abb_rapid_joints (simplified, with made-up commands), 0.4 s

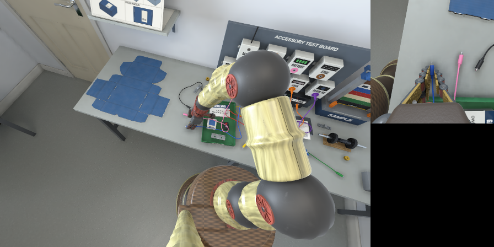R joints -17 3 58 97 30 22 -99, 440 183 31, 1 19 -98, 100 -3 0, 10. Torso joints 190. Base. Camera 38 197 909, 43 2 -90, 5 -100 0
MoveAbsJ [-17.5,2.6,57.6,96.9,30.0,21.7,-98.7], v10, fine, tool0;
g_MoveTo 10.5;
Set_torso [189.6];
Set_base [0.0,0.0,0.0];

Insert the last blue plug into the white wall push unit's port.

MoveAbsJ [-14.4,-7.8,50.6,106.7,25.2,27.5,-88.6], v300, fine, tool0;
g_MoveTo 0.0;
Set_base [-0.1,0.0,0.0];
